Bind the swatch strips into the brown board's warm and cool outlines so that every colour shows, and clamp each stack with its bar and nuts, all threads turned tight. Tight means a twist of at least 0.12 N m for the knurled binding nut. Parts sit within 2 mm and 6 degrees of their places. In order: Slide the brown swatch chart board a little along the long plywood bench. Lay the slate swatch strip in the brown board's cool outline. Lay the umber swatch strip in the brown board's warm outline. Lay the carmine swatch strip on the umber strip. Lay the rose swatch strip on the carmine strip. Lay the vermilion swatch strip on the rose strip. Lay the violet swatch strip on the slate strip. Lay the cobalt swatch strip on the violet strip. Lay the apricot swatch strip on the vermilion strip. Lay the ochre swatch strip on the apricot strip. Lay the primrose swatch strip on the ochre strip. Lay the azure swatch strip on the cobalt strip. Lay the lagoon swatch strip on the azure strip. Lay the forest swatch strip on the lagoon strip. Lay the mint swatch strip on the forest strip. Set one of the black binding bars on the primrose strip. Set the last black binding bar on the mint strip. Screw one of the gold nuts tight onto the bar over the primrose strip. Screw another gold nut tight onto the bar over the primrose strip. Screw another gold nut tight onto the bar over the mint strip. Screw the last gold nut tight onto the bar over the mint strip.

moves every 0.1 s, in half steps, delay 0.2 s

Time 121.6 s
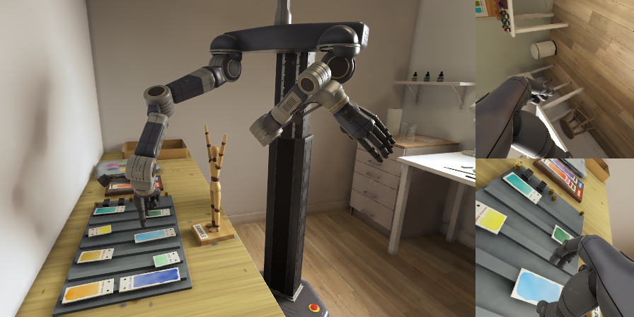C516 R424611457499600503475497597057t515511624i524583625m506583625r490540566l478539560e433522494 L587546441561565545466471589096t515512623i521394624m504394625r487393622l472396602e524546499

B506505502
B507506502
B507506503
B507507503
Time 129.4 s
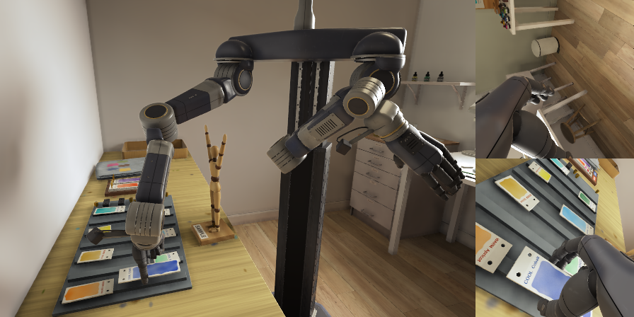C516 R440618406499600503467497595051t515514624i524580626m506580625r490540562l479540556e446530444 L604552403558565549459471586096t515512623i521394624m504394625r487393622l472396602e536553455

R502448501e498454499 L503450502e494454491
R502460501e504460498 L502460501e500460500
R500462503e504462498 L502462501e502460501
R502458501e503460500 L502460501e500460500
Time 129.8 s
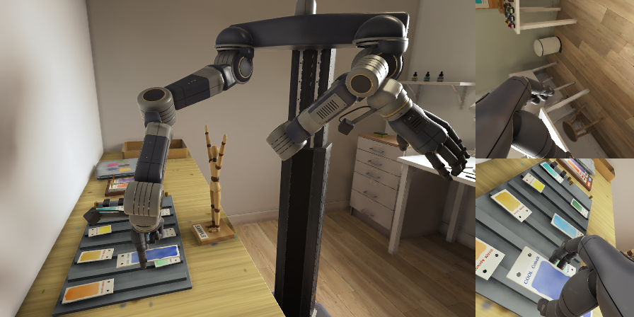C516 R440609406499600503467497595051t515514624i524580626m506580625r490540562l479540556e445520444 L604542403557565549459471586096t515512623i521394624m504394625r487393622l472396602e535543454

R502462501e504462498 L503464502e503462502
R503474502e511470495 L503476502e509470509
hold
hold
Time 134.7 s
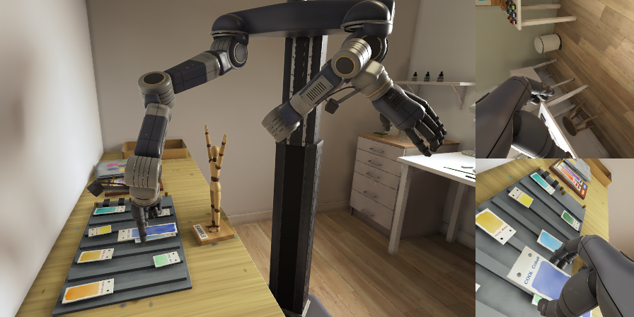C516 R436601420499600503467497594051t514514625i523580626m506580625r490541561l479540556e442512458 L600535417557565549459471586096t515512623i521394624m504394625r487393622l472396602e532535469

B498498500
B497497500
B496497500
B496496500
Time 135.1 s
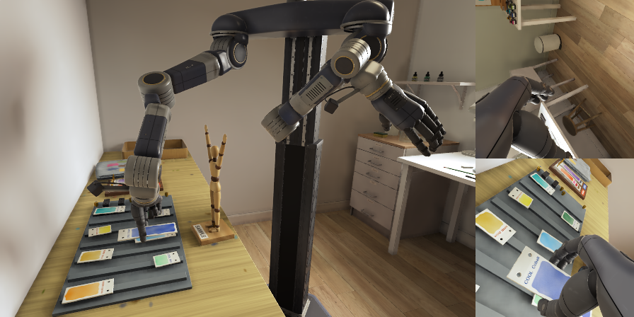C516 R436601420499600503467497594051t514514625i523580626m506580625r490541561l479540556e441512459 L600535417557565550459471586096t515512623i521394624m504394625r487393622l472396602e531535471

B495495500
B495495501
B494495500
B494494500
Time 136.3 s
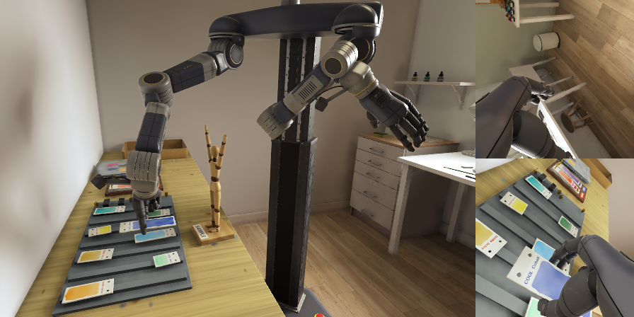C516 R433601431499600503467497594051t514514625i523580626m506580625r490541561l479540556e438512469 L597535428557565550459471586096t515512623i521394624m504394625r487393622l472396602e528535481

B493493500
B493493501
Rt501504500i501498500 B493493501
B493493500
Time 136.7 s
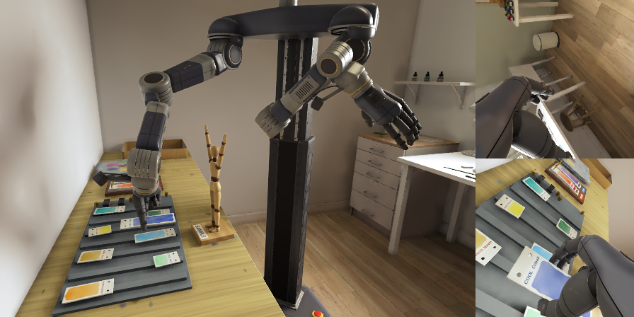C516 R431601435499600503467497594051t514514625i523580626m506580625r490541561l479540556e437512474 L595535433557565550458471586096t515512623i521394624m504394625r487393622l472396602e527535486

B494494500
B494495500
B495495500
B495495500
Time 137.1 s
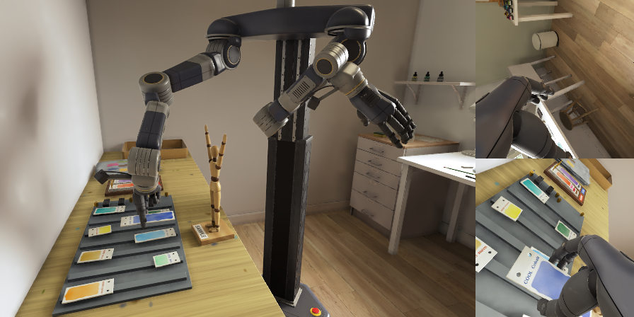C516 R430601439499600502467497594051t515514625i524580626m506580625r490541561l479540556e436512477 L594535437557565550458471586096t515512623i521394624m504394625r487393622l472396602e526535489

B496496500
B496497500
B497497500
hold
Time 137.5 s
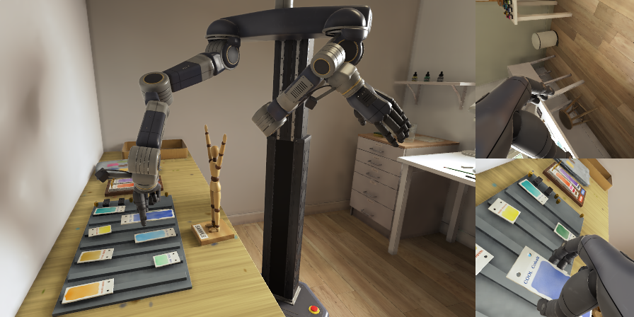C516 R429601442499600503467497594051t515514625i524580626m506580625r490541561l479540556e435512480 L593535439557565550458471586096t515512623i521394624m504394625r487393622l472396602e525535492

B499499500
hold
hold
hold
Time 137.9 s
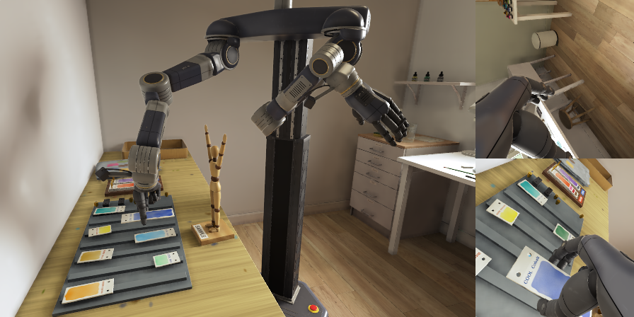C516 R429601443499600503467497594051t515514625i524580626m506580625r490541561l479540556e435512481 L593535440557565550458471586096t515512623i521394624m504394625r487393622l472396602e525535493

R494498515
R485496531
R475494553
R465494571
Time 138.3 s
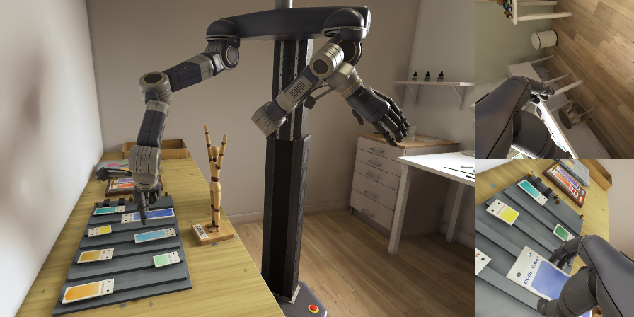C516 R428601445499600503467497594051t515514625i524580626m506580625r490541561l479540556e432511483 L593535440557565550458471586096t515512623i521394624m504394625r487393622l472396602e525535493

R458494583e445486571
R455492591e448482573
R454492592e453482580
R454492592e461482583
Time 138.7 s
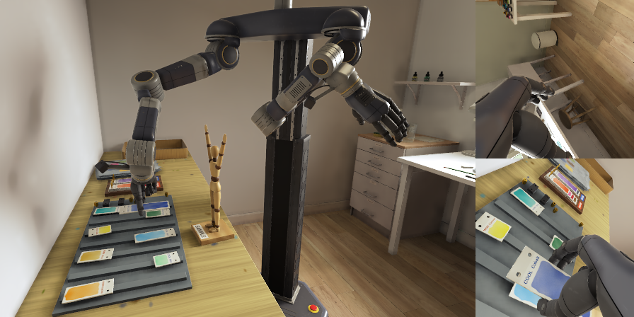C516 R420600460499600502467498594051t515514625i524580626m506580625r490541561l479540556e420509499 L593535440557565550458471586096t515512623i521394624m504394625r487393622l472396602e525535493

R454492592e468480580
R454492592e475482580
R455492591e484498594
R455492591e494508601
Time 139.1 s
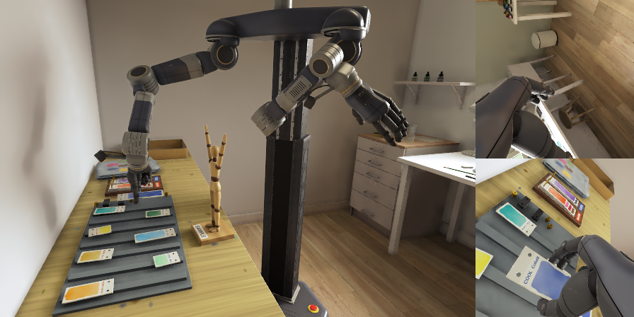C516 R408598484499600502467498594051t515514625i525580626m506580625r490541561l479540556e413504518 L593535440557565550458471586096t515512623i521394624m504394625r487393622l472396602e525535493

R455492591e503510603
R455492591500500500500e511510599
R455492591e514500591
R454492592e521500588
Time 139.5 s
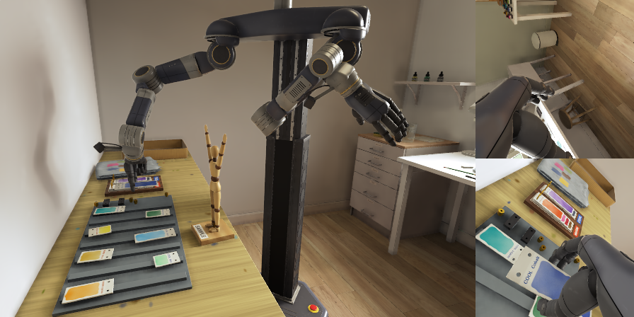C516 R400597501500600502467498594051t515514625i525580626m506580625r490541561l479540556e413506541 L593535440557565550458471586096t515512623i521394624m504394625r487393622l472396602e525535493

R454492592e522494579
R455492591e519482567
R452490591e517474559
R455492591e519474556
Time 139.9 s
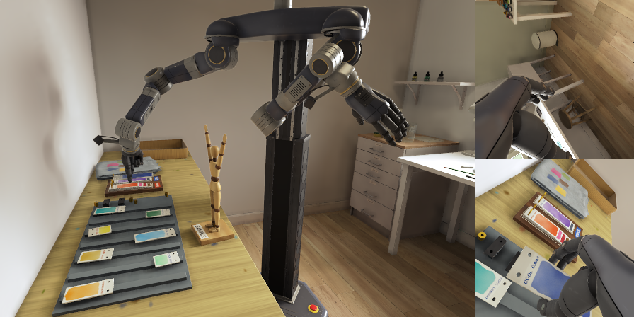C516 R388596524500600502467498594051t515514625i525580626m506580625r490541561l479540556e418504559 L593535440557565550458471586096t515512623i521394624m504394625r487393622l472396602e525535492

R455492591e518476547
R454492592e519478543
R454490592e519480538
R455490591500500500500e518482533
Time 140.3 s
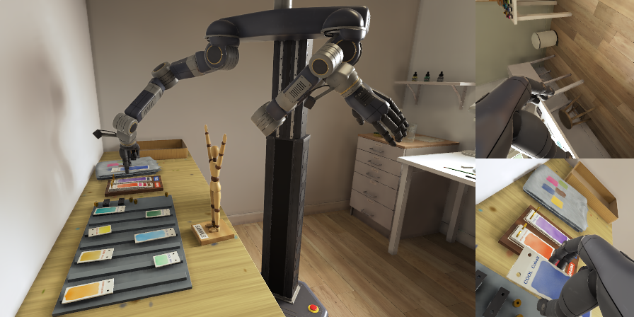C516 R379595542500600502467498594051t515514625i525580626m506580625r490541561l479540556e422499570 L593535440557565550458471586096t515512623i521394624m504394625r487393622l472396602e525535492

R455492591e518488527
R454492592e515492523
R454490592e513494519
R456490589e511500513
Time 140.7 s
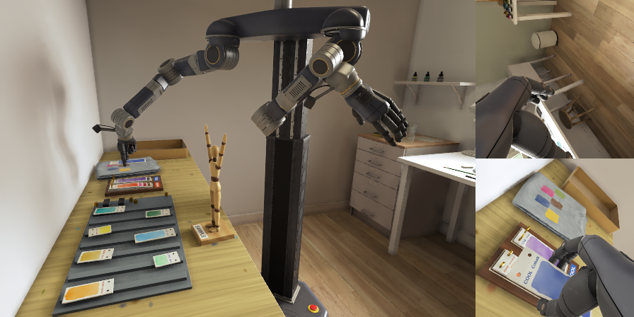C516 R367593565500600502467498594051t515514625i525580626m506580625r490541561l479540556e427496576 L593535440557565550458471586096t515512623i521394624m504394625r487393622l472396602e525535492

R458492583e505502506
R464494575
R472494556
R483494537
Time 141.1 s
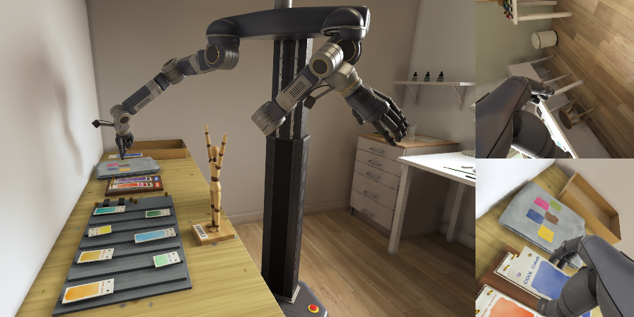C516 R359592581500600502467498594051t515514625i525580626m506580625r490541561l479540556e428496578 L593535440557565550458471586096t515512623i521394624m504394625r487393622l472396602e525535492

R494498518
hold
hold
R503498500
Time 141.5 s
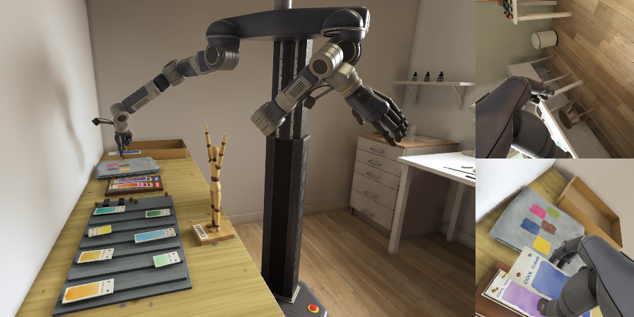C516 R355592589500600502467498594051t515514625i525580626m506580625r490541561l479540556e429497578 L593535440557565550458471586096t515512623i521394624m504394625r487393622l472396602e524535492

R502506501 L503508500
R502520501e498522496 L502522501e503520507
R503536500e498538499 L503538502e502536504
R503546500e500548497 L503548502e504546505
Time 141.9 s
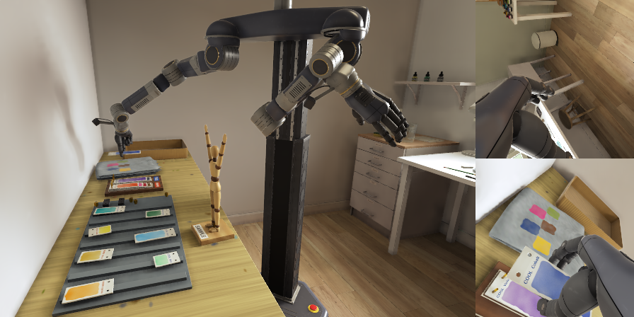C516 R355593589500600502467498594051t515514625i525580626m506580625r490541561l479540556e428499578 L593536440557565550458471586096t515512623i521394624m504394625r487393622l472396602e525537493

R503546500e498548496 L503550500e505546506
R503544500e500546497 L503546500e504544505
R502538501e498542499 L504540501e500540503
R502534501t501504499i499498500e500538500 L503536502e497538500
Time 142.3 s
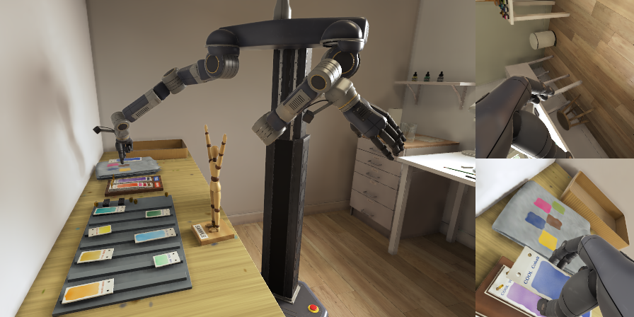C516 R355603588500600502467498594051t515514625i525580626m506580625r490541561l479540556e428509578 L593547440557565550458471586096t515512623i521394624m504394625r487393622l472396602e526547494

R503536500e500540500 L503540502e499540502
R504538501e500542500 L503540500e500540500
R503536502e500540500 L503538500e498538499
R502528501e499534502 L502530501e492534494
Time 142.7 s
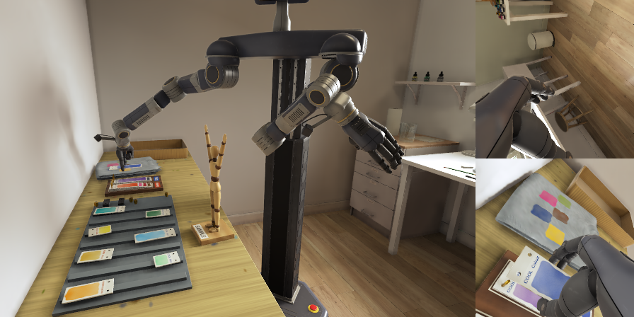C516 R355613588500600502467498594051t516514624i524580626m506580625r490541561l479540556e428518578 L593556440557565550458471586096t515512623i521394624m504394625r487393622l472396602e526556494

R503514500e500520503 L503516502e491522491
hold
hold
R503498502
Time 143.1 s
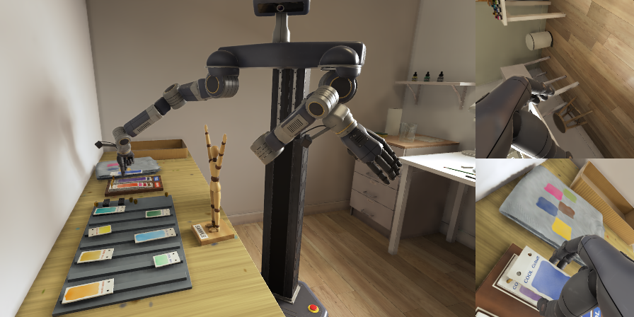C516 R355617588500600502467498594051t516514624i524580626m506580625r490541561l479540556e428522578 L593561440557565550458471586096t515512623i521394624m504394625r487393622l472396602e524561492

hold
Rt499504500
R501502498502498501500
R501506498503498502500 L503500500
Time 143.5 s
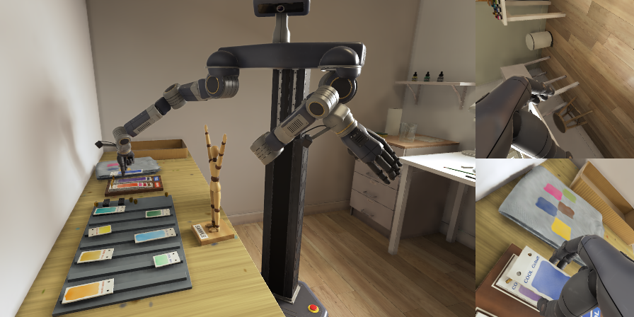C516 R356617588500600502467498594051t516514624i524580626m506580625r490541561l479540556e428522578 L593560441557565550458471586096t515512623i521394624m504394625r487393622l472396602e525561492

R501506498503498502500
R503504500
R503504500
R504504498
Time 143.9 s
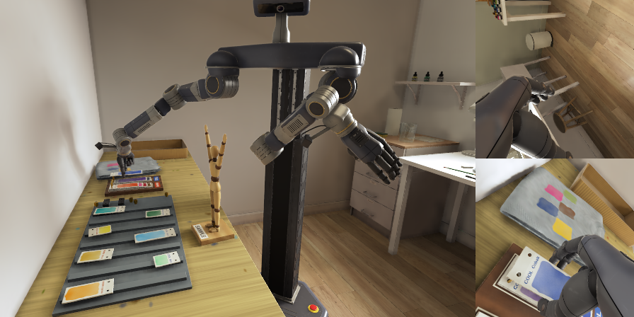C516 R355618588499600504466496594051t515514624i524580626m506580625r490541561l479540556e428523578 L593560440557565550458471586096t515512623i521394624m504394625r487393622l472396602e525560492

R503502500
R500502503
hold
R503500500
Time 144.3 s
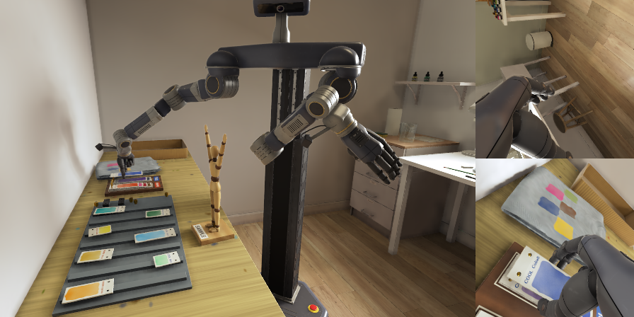C516 R355619588499600504466496594051t515514624i524580626m506580625r490541561l479540556e428524577 L593560440557565550458471586096t515512623i521394624m504394625r487393622l472396602e525560492

R503500500
hold
hold
R502504501
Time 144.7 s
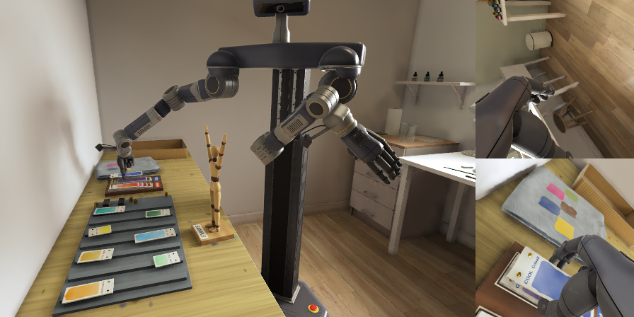C516 R355620588499600504466496594051t515514624i524580626m506580625r490541561l479540556e428524577 L593560440557565550458471586096t515512623i521394624m504394625r487393622l472396602e525560492

R504510501
R503510500
R502508501
R502506501
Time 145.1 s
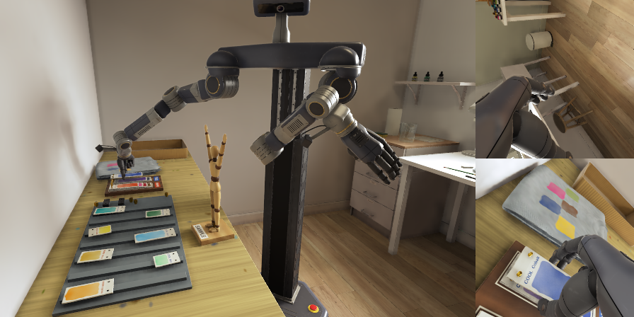C516 R355622588499600504466496594051t515514624i524580626m506580625r490541561l479540556e428526576 L593560440557565550458471586096t515512623i521394624m504394625r487393622l472396602e525560492

R503506502
R504506501
R506506499
R503504500
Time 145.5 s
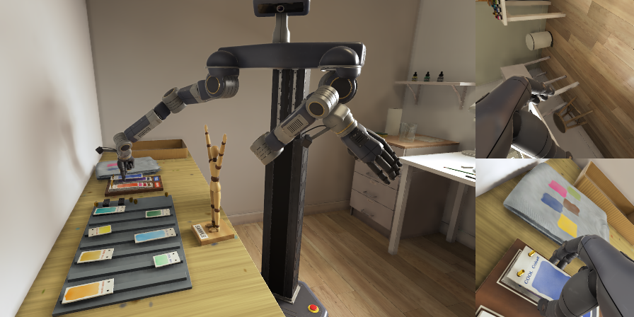C516 R355624588499600504466496594051t515514624i524580626m506580625r490541561l479540556e428527576 L593560440557565550458471586096t515512623i521394624m504394625r487393622l472396602e525560492

R502504501t500503500m500499500
R502504501t500501500i500499500
R503502500t500499500i500501500m500501500
Rt500498500i500503500m500502500
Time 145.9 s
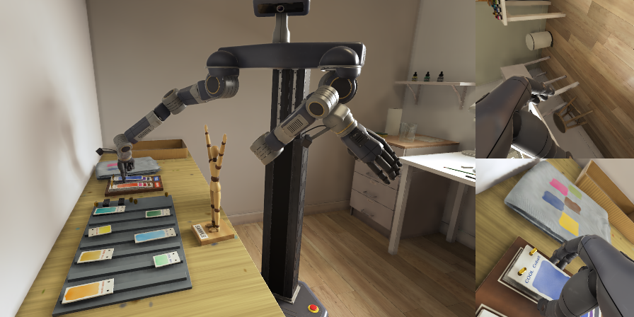C516 R355625588499600504466496594051t515514624i524580626m506580626r490541561l479540556e428528575 L593560440557565550458471586096t515512623i521394624m504394625r487393622l472396602e525560492

Rt500497500i500504500m500504500
Rt500496500i500504500m500504500
Rt500497500r500500502l500500501
Ri500501500m500501500r500499503l500500502
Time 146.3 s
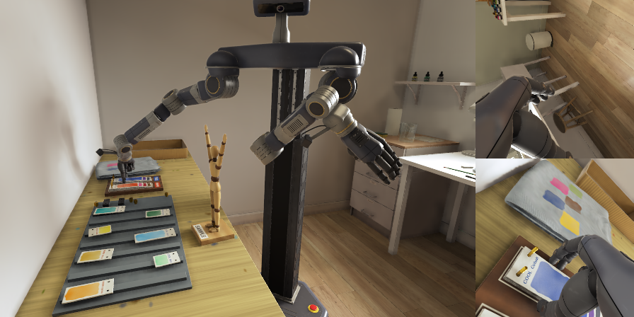C516 R355625588499600504466496594057t515511624i524583626m506583626r490541561l479540556e428528575 L593560440557565550458471586096t515512623i521394624m504394625r487393622l472396602e525560492

R502488501e497488498 L502490501e500490503
R502476501l500500502e497476498 L502478501e500478503
R502470501r500500502e500472497 L504474501e502472504
R503480500e500482497 L504480501e502480504
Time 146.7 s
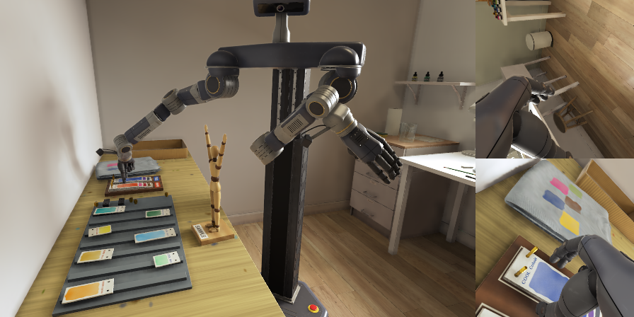C516 R355623588499600504466496594061t515509624i524585626m506584626r491540564l479540558e427526575 L593558440557565550458471586096t515512623i521394624m504394625r487393622l472396602e524558492

R503492500l500499501
hold
hold
hold
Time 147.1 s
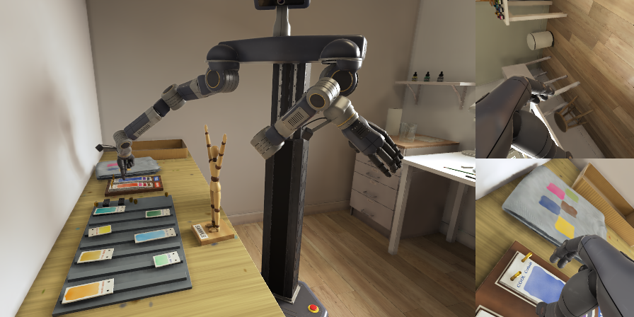C516 R355621588499600504466496594061t515509624i524585626m506584626r491540565l478540559e427523575 L593556440557565550458471586096t515512623i521394624m504394625r487393622l472396602e525556492

hold
R503482502t500502500m500499500
R504468498t500504500i500499500m500498500r499500499l501500499
R509466477500496500500t500502500i500500499m500499500r499500500l501500500
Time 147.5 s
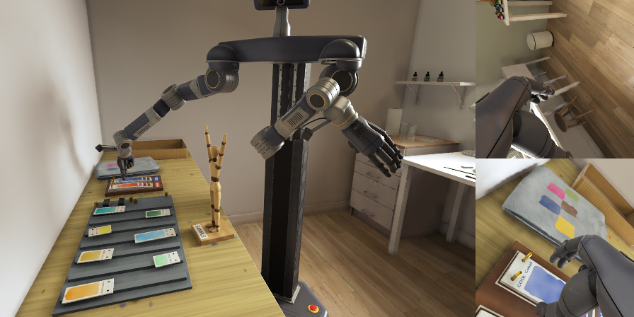C516 R355620588499600504466496594061t515509624i524585626m506584626r491540566l478539559e428522575 L593555440557565550458471586096t515512623i521394624m504394625r487393622l472396602e525556492

R518474451500488500500t500503500i500498500m500498500r500500499l500500499
R526484425500468500500t500499500m500499500r500500501l500500501e504470515
R533494406500450500500e505470513
R537498396500440500500t500499500e505476511
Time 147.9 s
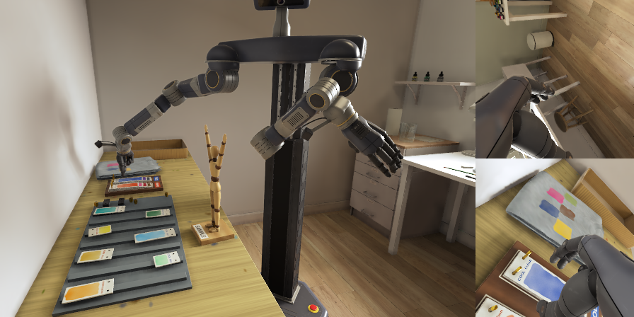C516 R358614578498600504454495589056t515512624i524583626m506582626r490540565l479539559e428516579 L593555440557565550458471586096t515512623i521394624m504394625r487393622l472396602e525556492

R536498393497436500500e503482507
R538500395498436499500e499484502
R536498393500436500500e495490497
R535498392498434499500e495492497
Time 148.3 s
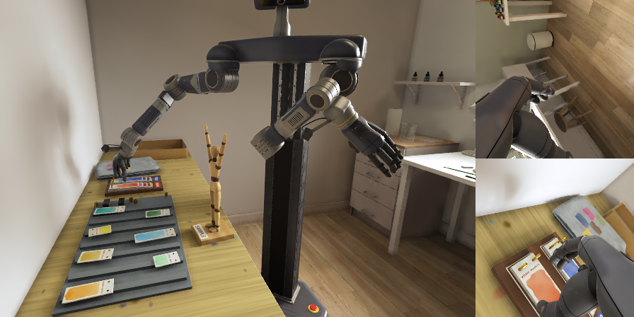C516 R365614554497600503419496559056t515511624i524583626m506582626r490540566l479539560e429511580 L593555440557565550458471586096t515512623i521394624m504394625r487393622l472396602e525555493

R536500393498434499500e490492490
R536500393499434502500e486494485
R536500393499436502500
R535500392498436499500
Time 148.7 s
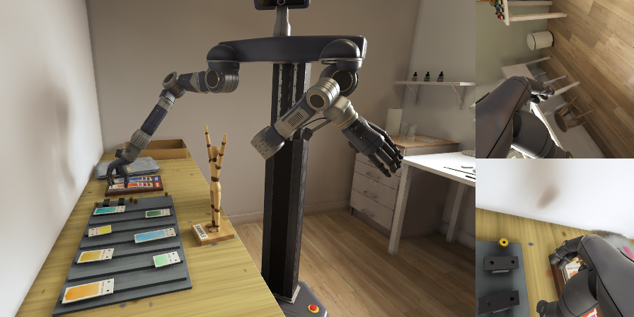C516 R372614533496600501402496518056t515511624i524583626m506582626r490540566l479539560e427510578 L593555440557565550458471586096t515512623i521394624m504394625r487393622l472396602e525556492

R536502393498436499500
R535504395500434500500e471498458
R536504393500434500500e465490446
R534502394500436500500
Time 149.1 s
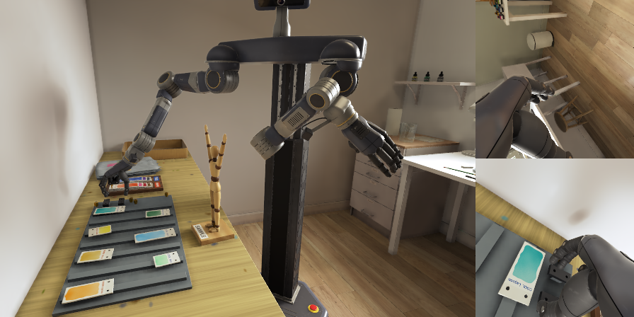C516 R379615509496600499405496469056t515511624i524583626m506582626r490540566l479539560e421510571 L593555440557565550458471586096t515512623i521394624m504394625r487393622l472396602e525556492

R534502394500436500500
R536502393498436499500
R536502393498436499500
R534502394499436502500
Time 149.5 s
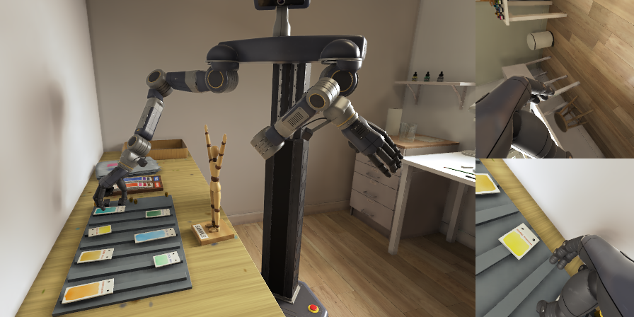C516 R386616485498600498432497427056t515511624i524583626m506582626r490540566l479539560e413508555 L593555440557565550458471586096t515512623i521394624m504394625r487393622l472396602e525556492

R534502394499436502500
R536504393500436500500
R536502393500436500500
R538502392498434499500e507526400
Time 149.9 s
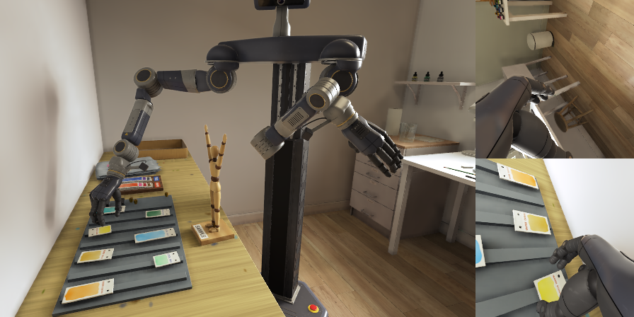C516 R392617461499600497474497403056t515511624i524583626m506582626r490540566l479539560e408507534 L593555440557565550458471586096t515512623i521394624m504394625r487393622l472396602e525556492

R536502393498436499500e515550413
R534504404500450500500e522560427
R529506418500464500500e526560435
R522510442500480500500e525552454
